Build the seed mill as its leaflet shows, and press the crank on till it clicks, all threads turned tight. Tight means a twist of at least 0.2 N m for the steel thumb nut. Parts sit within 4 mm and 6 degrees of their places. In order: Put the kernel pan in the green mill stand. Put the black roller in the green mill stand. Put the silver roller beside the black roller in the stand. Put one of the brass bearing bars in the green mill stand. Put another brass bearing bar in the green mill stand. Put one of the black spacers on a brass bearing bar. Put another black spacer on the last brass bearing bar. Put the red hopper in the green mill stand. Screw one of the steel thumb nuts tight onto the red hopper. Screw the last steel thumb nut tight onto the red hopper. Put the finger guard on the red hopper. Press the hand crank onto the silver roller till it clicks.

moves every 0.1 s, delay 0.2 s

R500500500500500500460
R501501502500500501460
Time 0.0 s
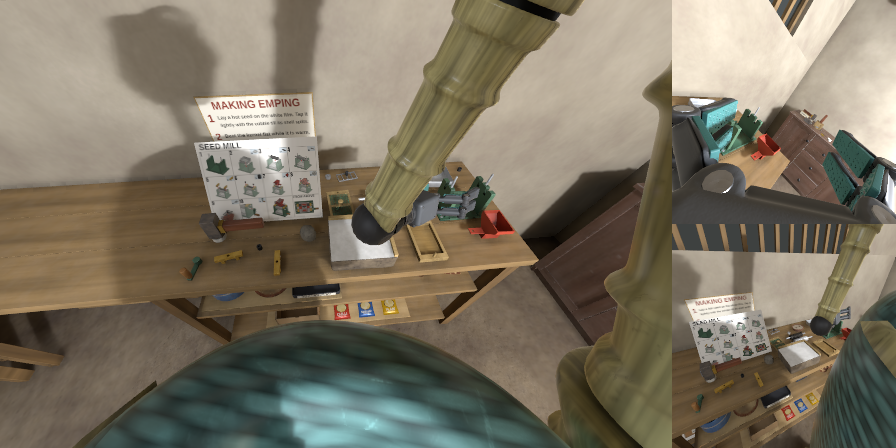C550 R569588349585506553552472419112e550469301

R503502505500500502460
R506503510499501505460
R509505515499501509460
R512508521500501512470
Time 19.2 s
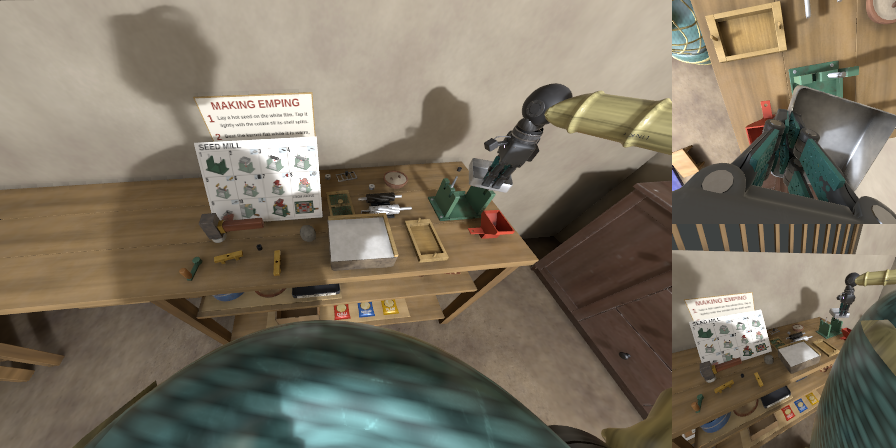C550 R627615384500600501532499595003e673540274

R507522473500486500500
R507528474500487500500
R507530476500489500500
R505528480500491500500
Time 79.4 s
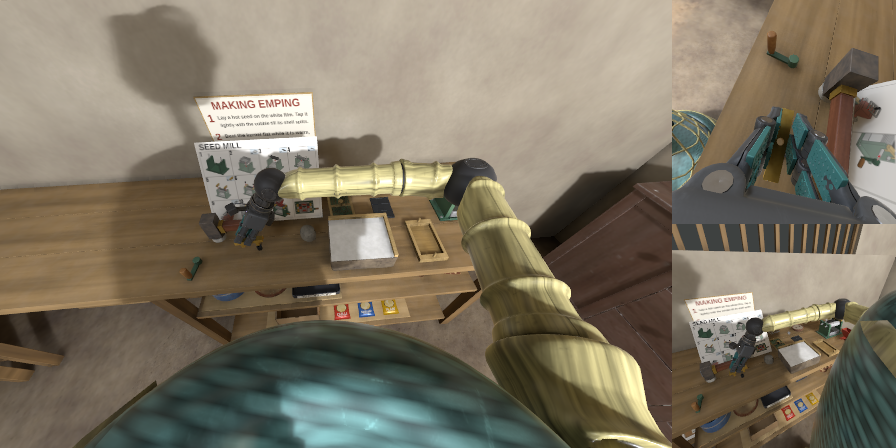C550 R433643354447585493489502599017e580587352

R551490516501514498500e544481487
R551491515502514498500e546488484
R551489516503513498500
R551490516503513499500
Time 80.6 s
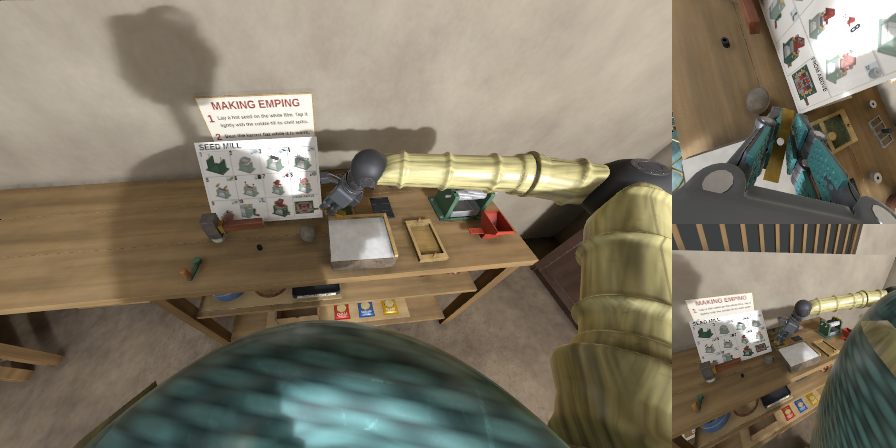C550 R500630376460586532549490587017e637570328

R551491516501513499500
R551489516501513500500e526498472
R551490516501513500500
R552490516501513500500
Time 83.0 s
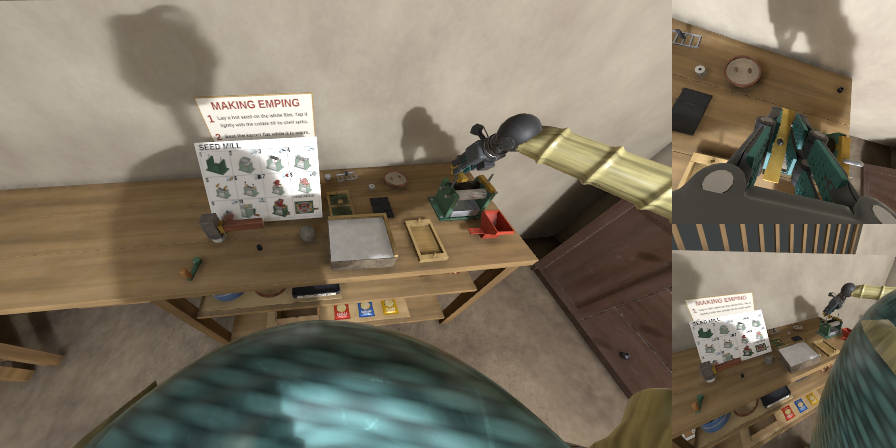C550 R611618410496583556600499510017e677569276

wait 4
R498498499
hold
hold
hold
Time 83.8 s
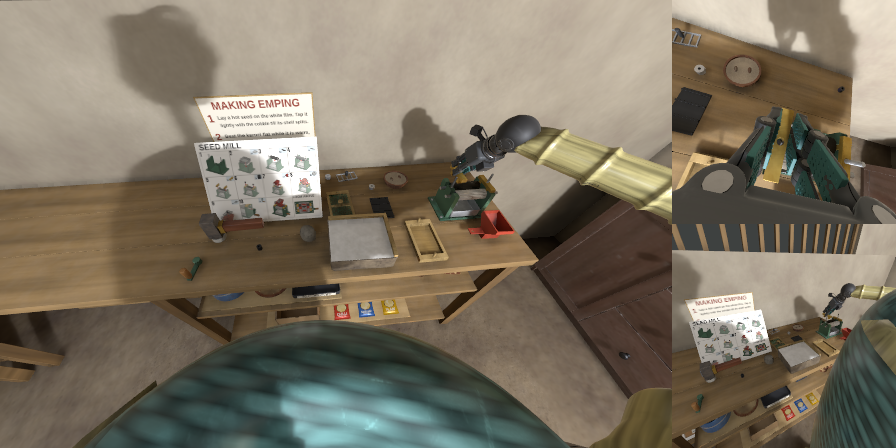C550 R611619410496583556600499510017e677569276

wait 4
R500501500500500501500
R500502500
R500503500
R500504500
R499504500
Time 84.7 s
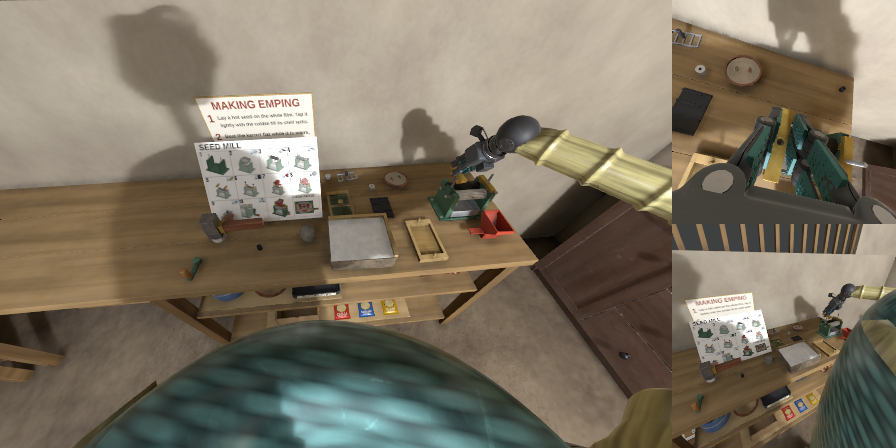C550 R611619410495583556600500510017e677569276

R499504499
R499503499
R500503500
hold
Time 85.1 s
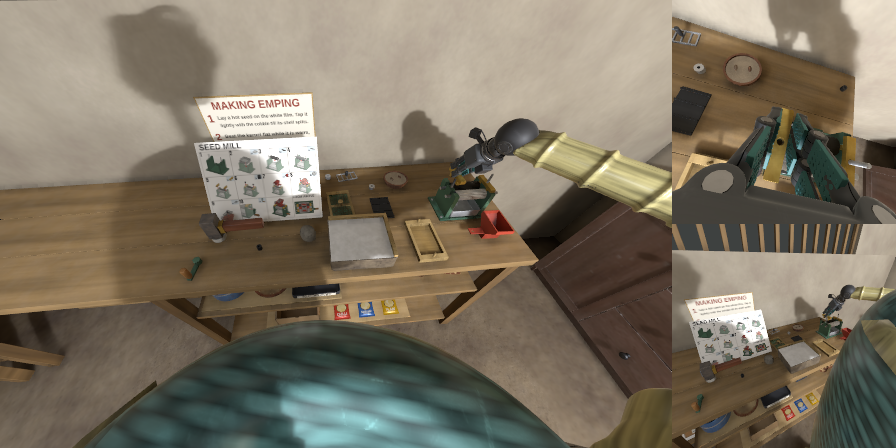C550 R611621410495583556600499510017e677570276

hold
hold
R499501500
R499504500
R499507500
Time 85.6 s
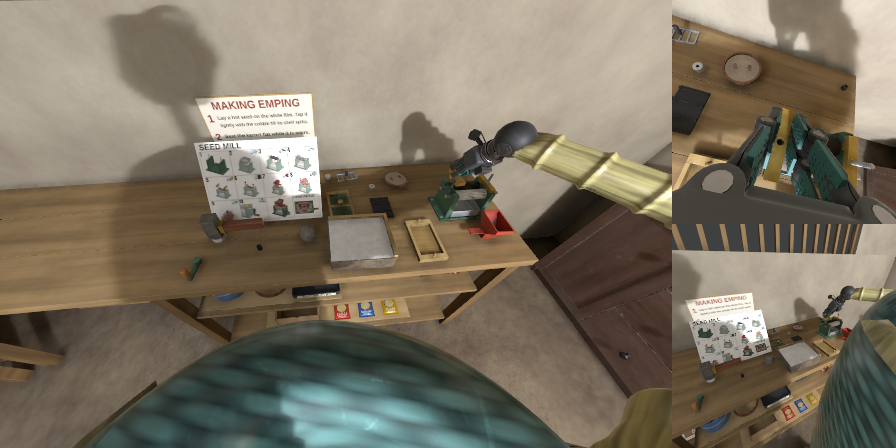C550 R611622410495583556600499510017e677570276

R499510500
R499512500
R499513500
R499512500
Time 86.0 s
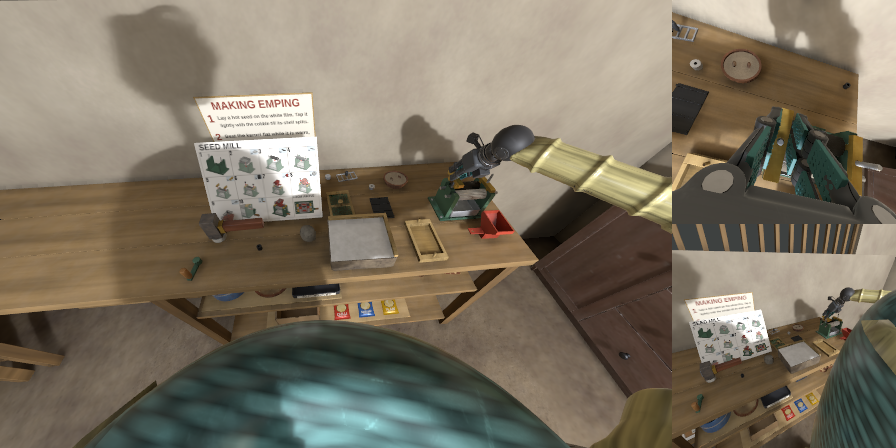C550 R611626410495583556600499510017e677571276

R499512500
R500509500e501507500
R500506500
R499503500
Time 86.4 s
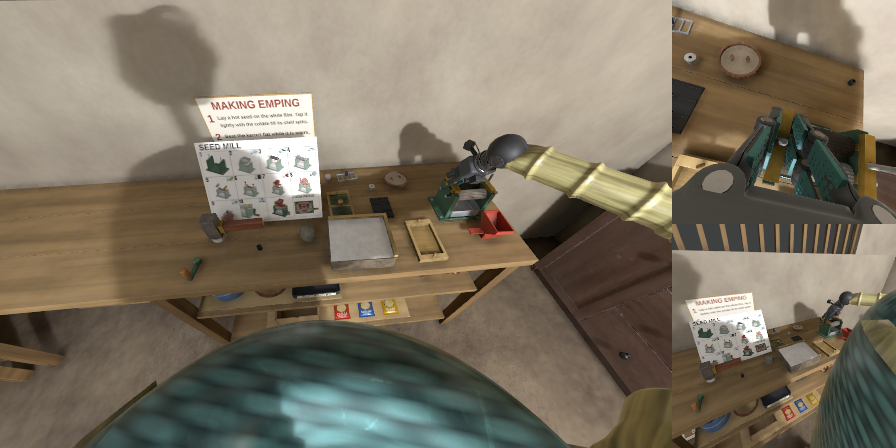C550 R611631410495583556600499510017e677573277

R499502500
hold
hold
R499502500499499500520
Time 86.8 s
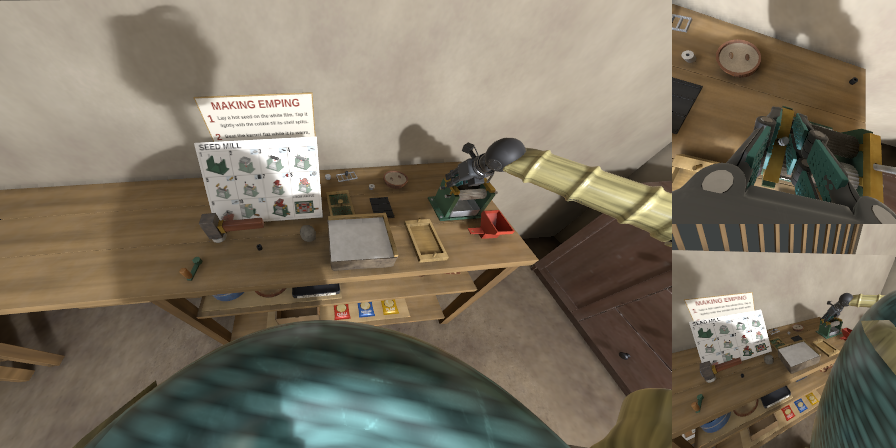C550 R611633410495582557600499510017e677574277

hold
hold
hold
R500498500
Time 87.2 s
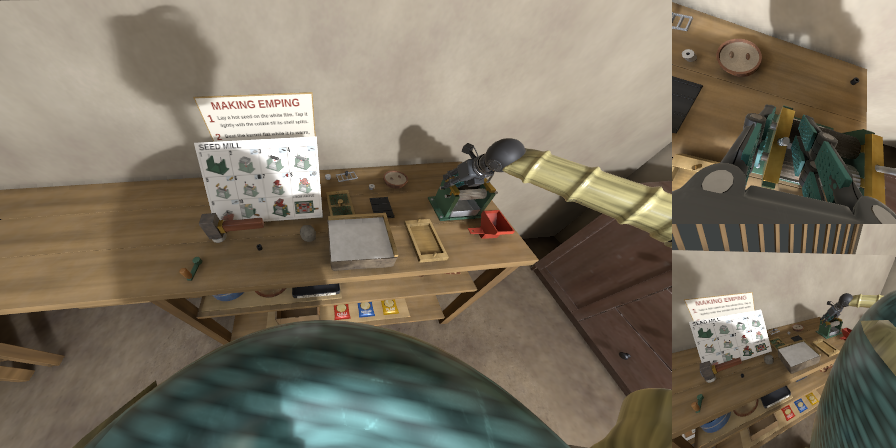C550 R611633410494582556599499511038e677574276

R500494500
R499488500
R499480500
R501474503500501500500
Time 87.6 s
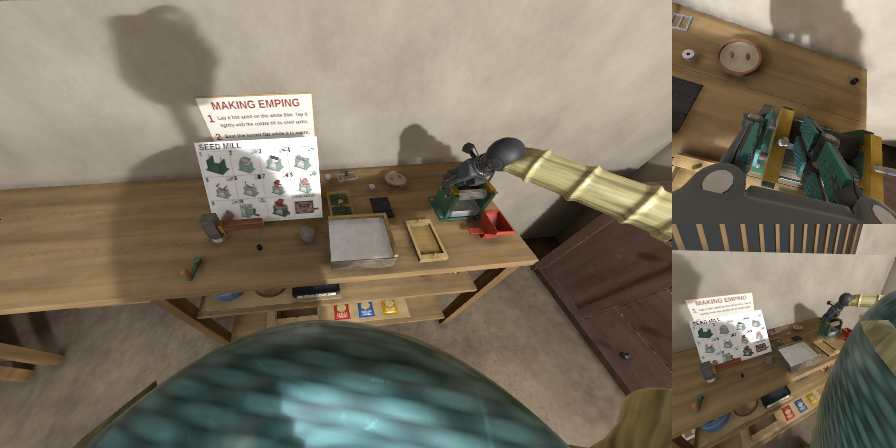C550 R611633410494583556599500511038e677574276

R504472507500502500500
R509474514500503500500
R514478522500504500500
R518485530500506500500e492497517
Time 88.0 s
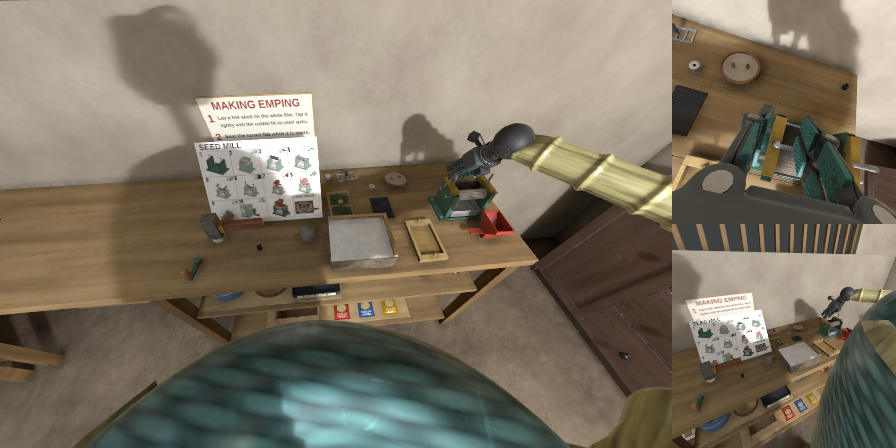C550 R612623412495583556600500509038e677570277

R522491536500508500500e489498522
R525498540500508500500e487499525
R527501542500509499500e485500527
R526507542500509499500e483502529
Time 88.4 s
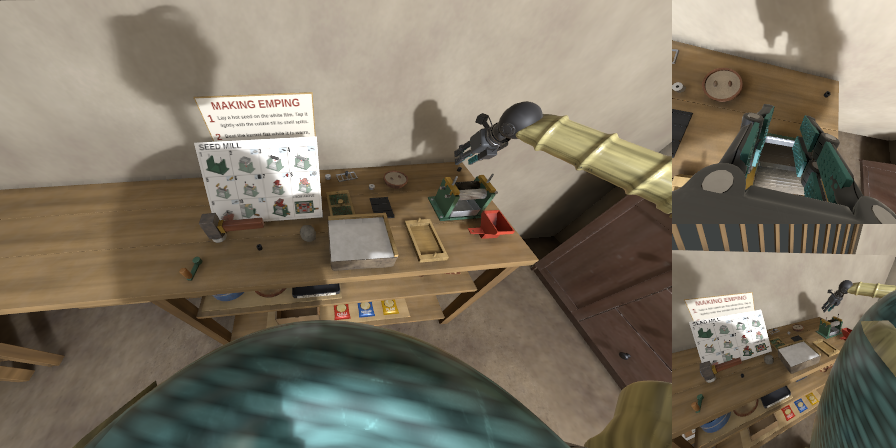C550 R620615424499583556600500501038e673568284

R525514540501509499500e483505528
R525520538501508499500e483508526
R524525536502508499500
R522531535502508499500
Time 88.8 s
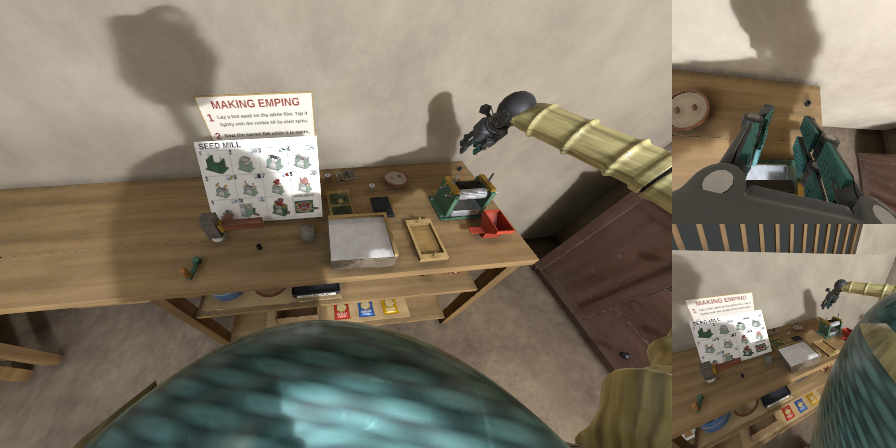C550 R632618442507583555599500488038e666568297

R521533534502507500500
R520535533501507500500
R521535532502507499500
R519534530502506499500
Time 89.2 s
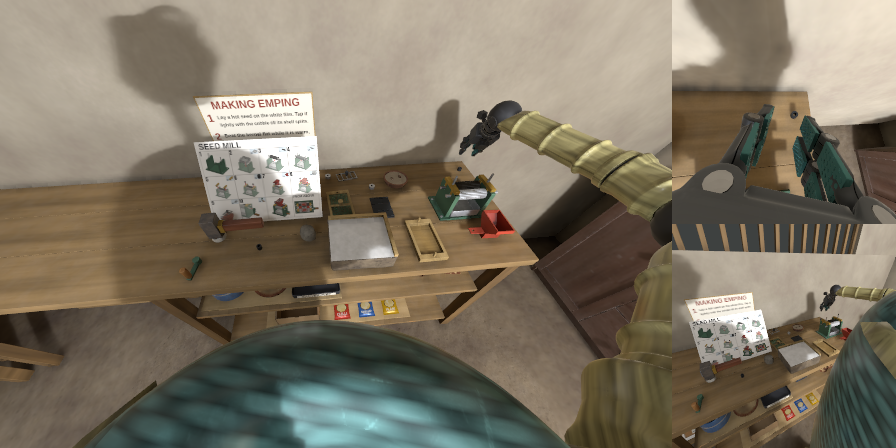C550 R642631458513582555597500477038e657574308

R517530526502506499500
R513524521501505499500
R510518516501504499500
R506512510
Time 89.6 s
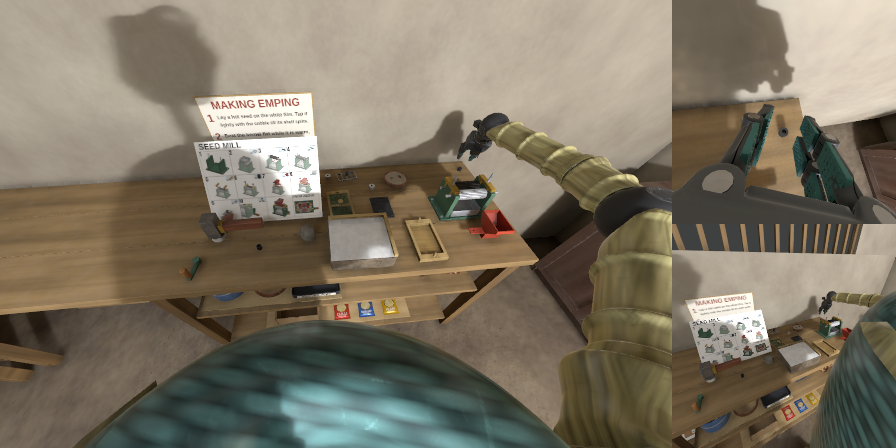C550 R650645470518582555595501468038e645581320

R503507506501501499500
R502503502501501499500
hold
hold
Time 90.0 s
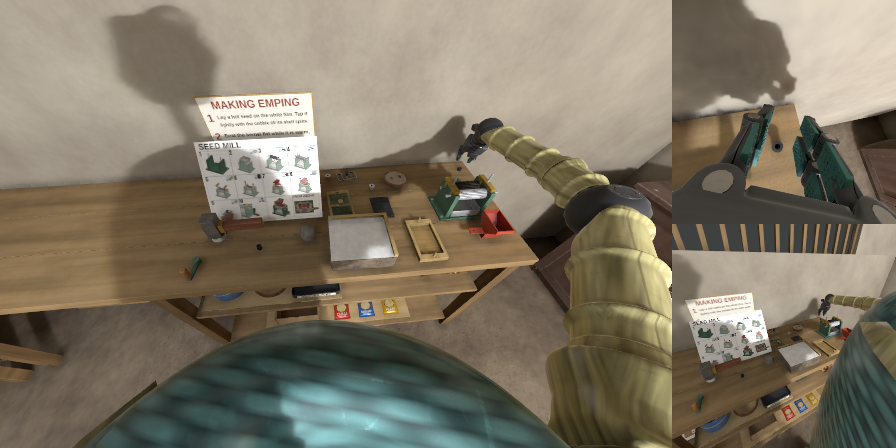C550 R654650476520581555594500465038e639585326

hold
hold
R499502499
R499505498
R500508498
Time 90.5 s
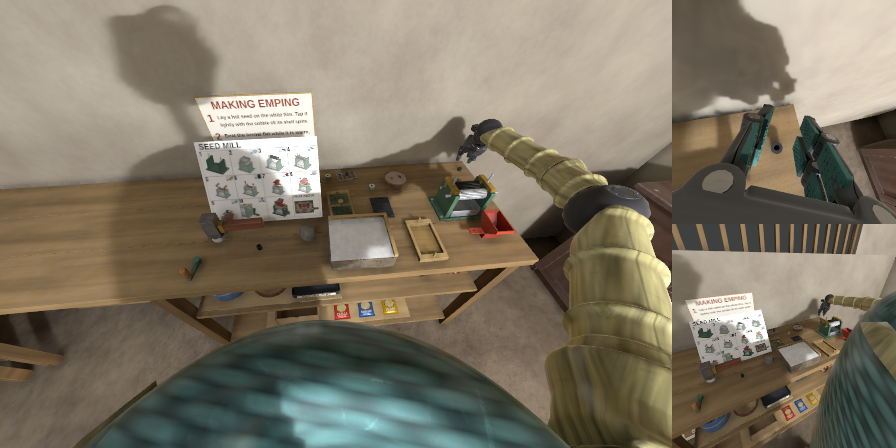C550 R654651476521581555594500465038e639585326

R500511498
R499513498e500510498
R499513498
R500512499
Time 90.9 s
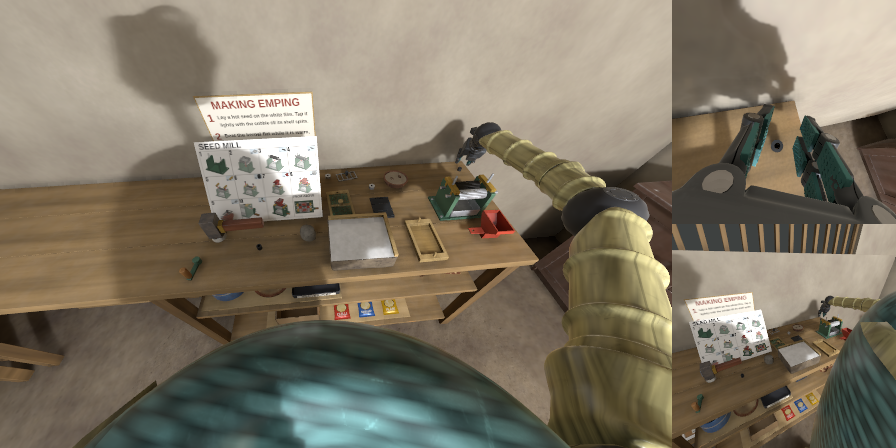C550 R654654475521581555593500465038e639586325

R500510500
R499506500
R499503500
hold
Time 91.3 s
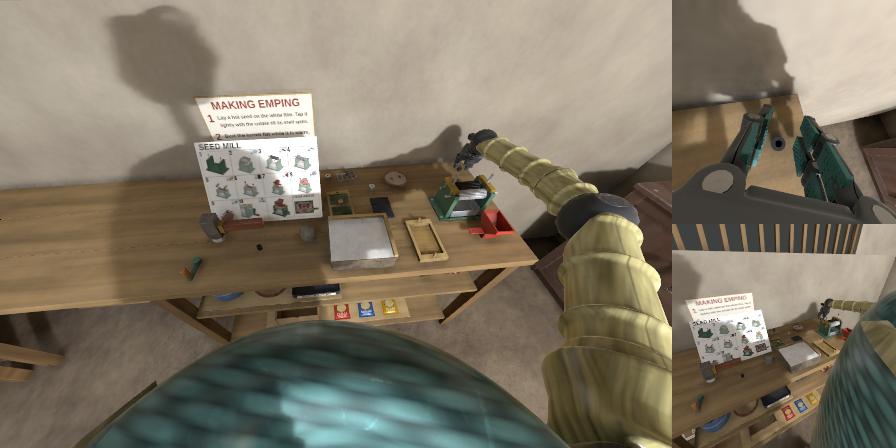C550 R654660475521581555594500465038e638590325

hold
hold
R499499499500500500463
hold
hold
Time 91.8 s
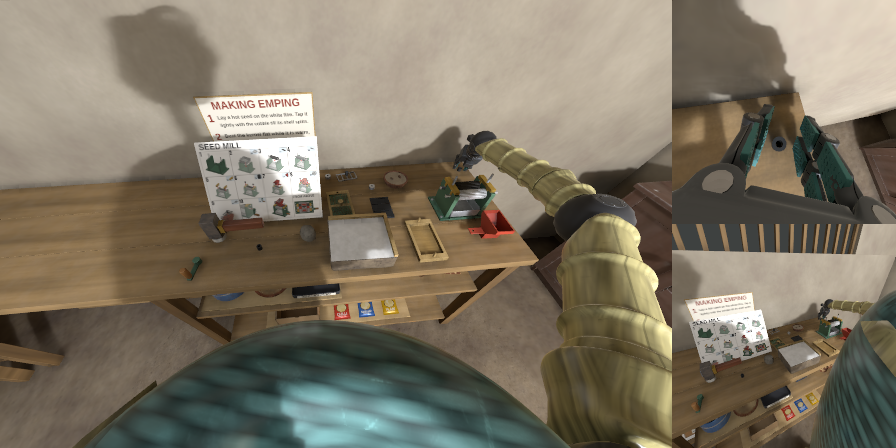C550 R654661475521581555594500465038e638591325

hold
hold
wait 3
R499495500
R499491500
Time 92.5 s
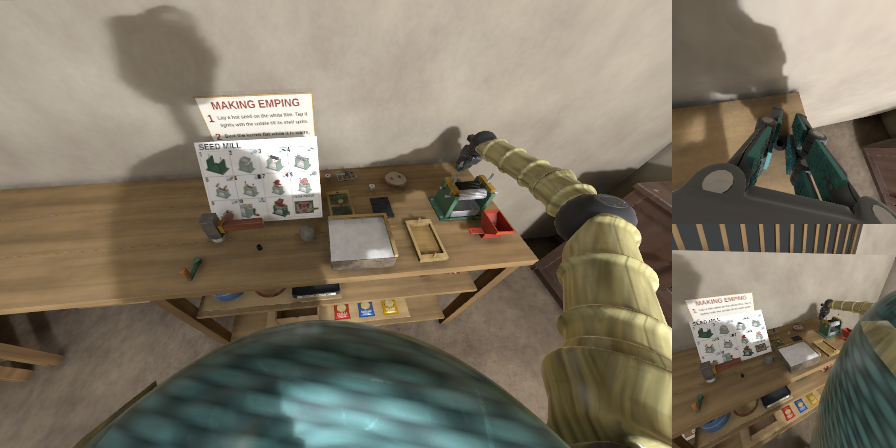C550 R654661475521581555594500465016e638591325

R500484498
R499478496
R498471490500499500500
R497467483
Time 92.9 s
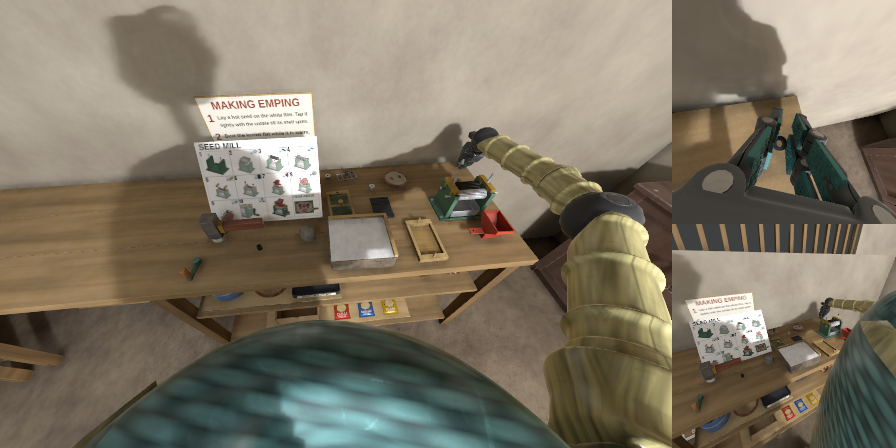C550 R654656474521581555593500465016e639589324

R497462476499498500500
R496461472499497500500
R495461468499497500500
R494461464499496500500e530483467
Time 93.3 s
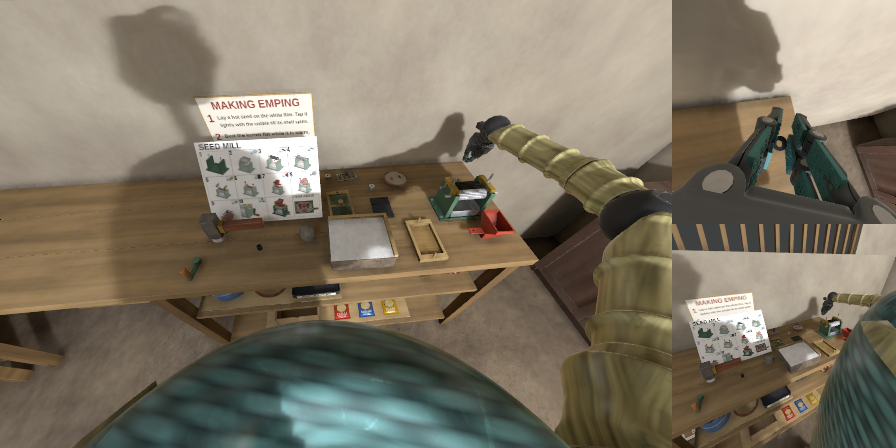C550 R653642466520581556594499466016e649581317

R494462463499496501500e527487467
R494464464499497501500
R494469465499497500500
R494476464498496500500
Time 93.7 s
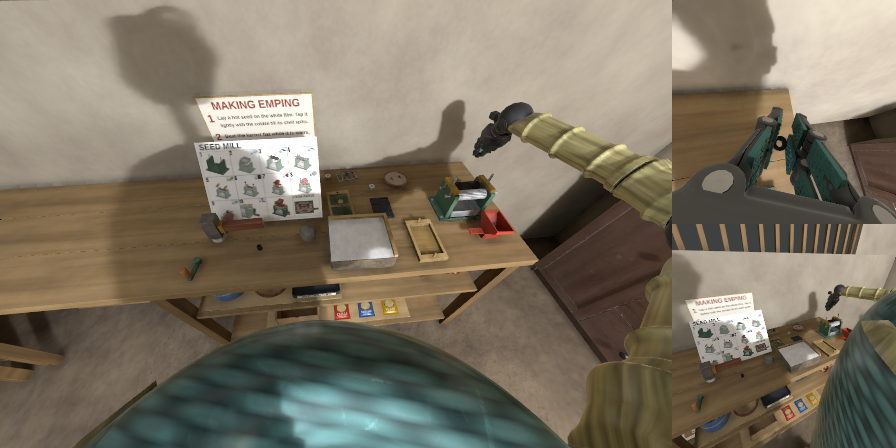C550 R651626451518581556596499471016e661573303

R494483461498496500500
R494489458499496500500
R493494458499496500500
R493498459499496501500e516503467
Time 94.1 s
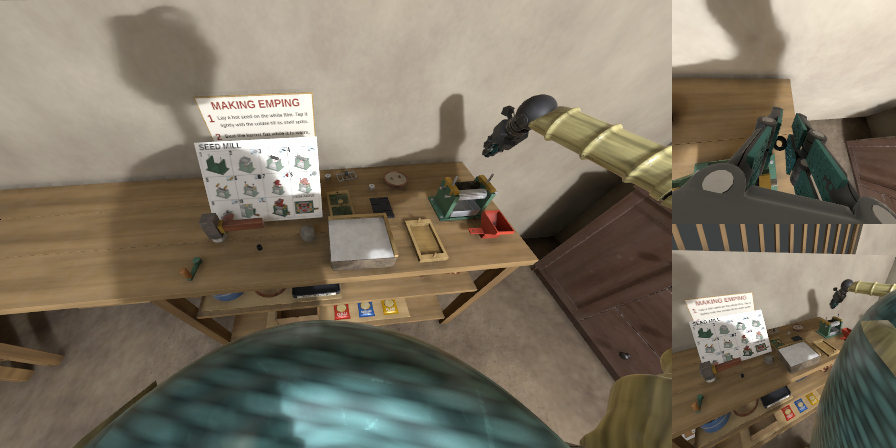C550 R648616435515581556597498476016e671568289

R494502465499497501500
R495505472499497500500
R496505481
R498505488499499500500
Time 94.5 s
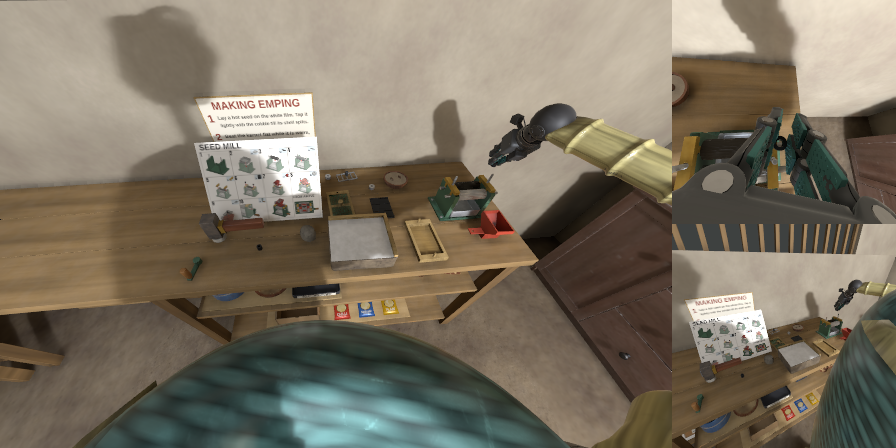C550 R646616419512581557598498481016e678568274

R498504494
R499503498
hold
hold
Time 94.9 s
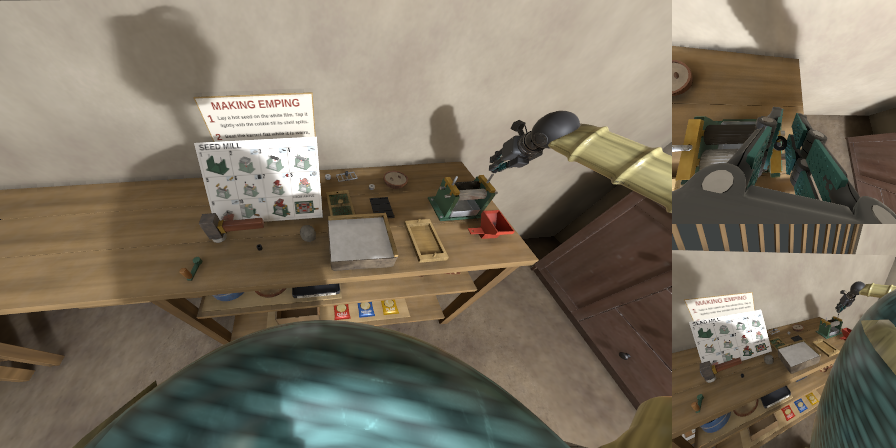C550 R645618414512582556598498482016e680569269

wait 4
R500500499
R500501499
R500502499
R500503500500499500500
R500504500
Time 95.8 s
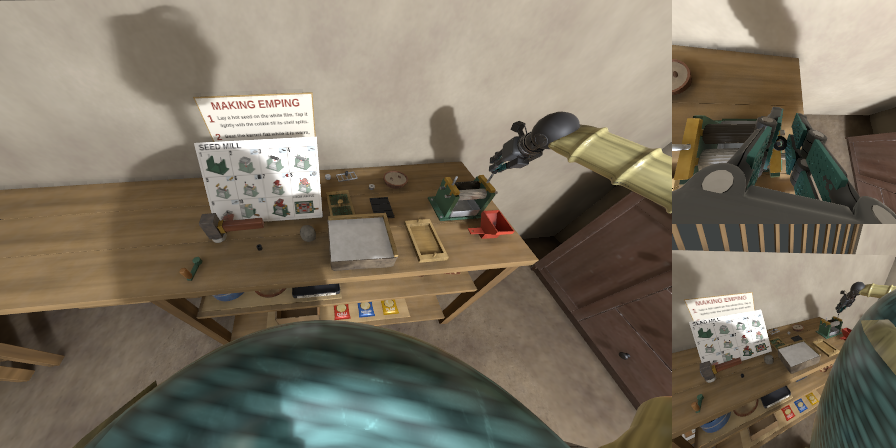C550 R645618414511582556598498482016e680569269

R500505499
R499504499
R499503500
hold
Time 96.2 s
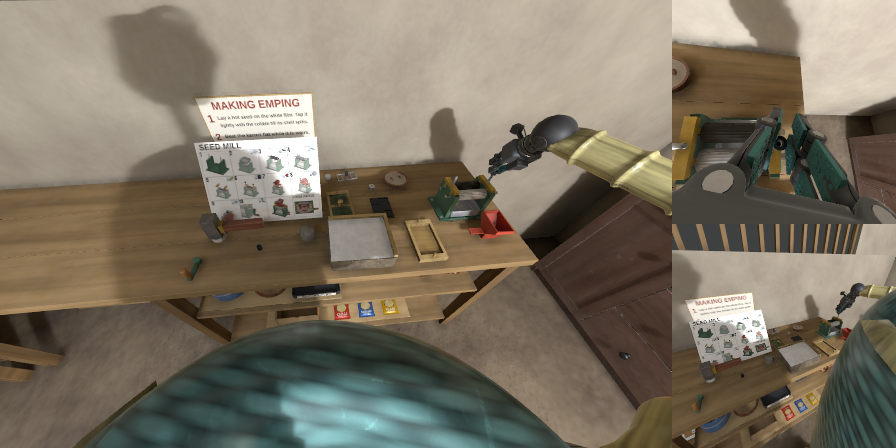C550 R646620414511582556599498483016e680570269

R499501500
hold
hold
hold
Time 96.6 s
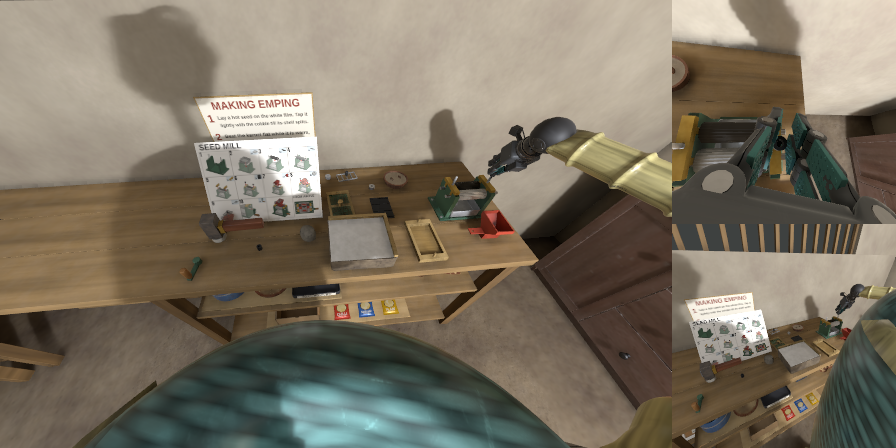C550 R646621414511582556599498483016e680570269

R499501500
R500504500
R500508500
R499510500
R499511500
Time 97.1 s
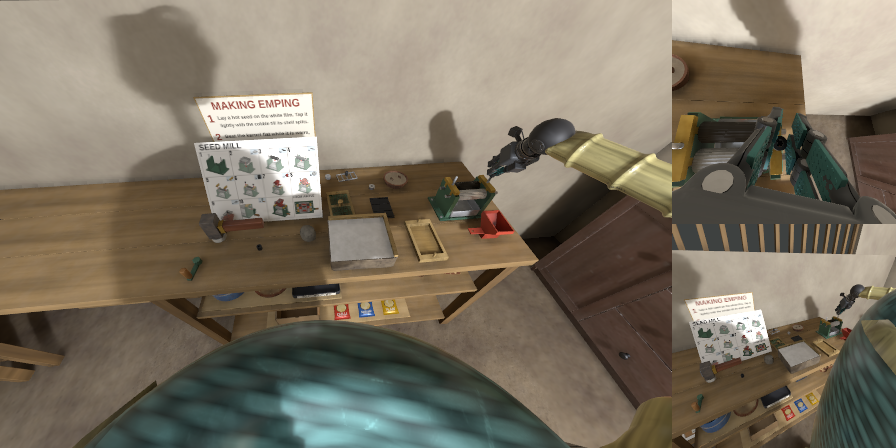C550 R646622414511582556599498483016e680570269

R499511500
R499510500
R499507500
R499504499
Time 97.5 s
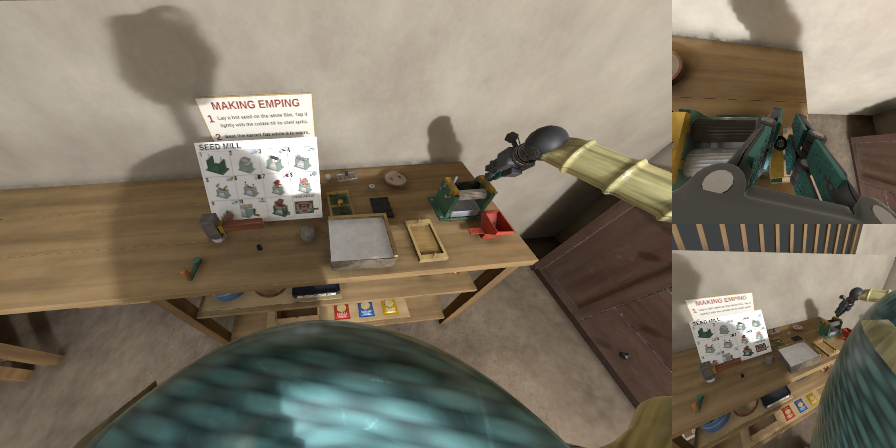C550 R646627414511582556599498483016e680571269

R499502499
R500501500500500500500
hold
hold
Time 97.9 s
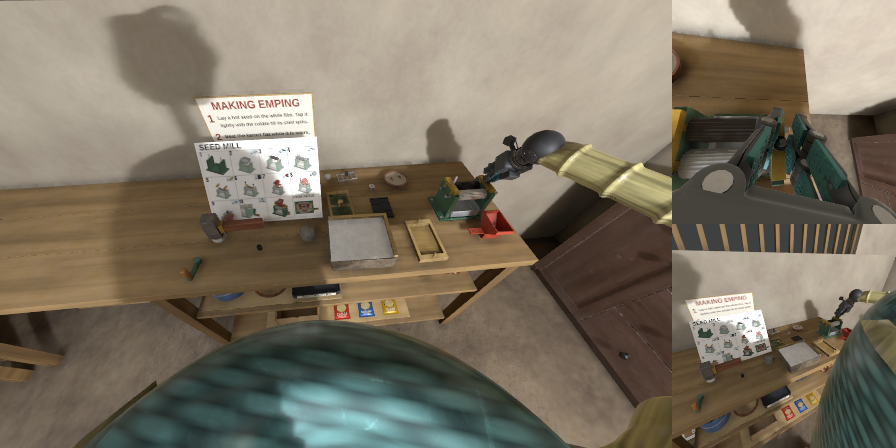C550 R646629414511582557599498483016e680572269

R500502500500500500522
hold
hold
R499499500
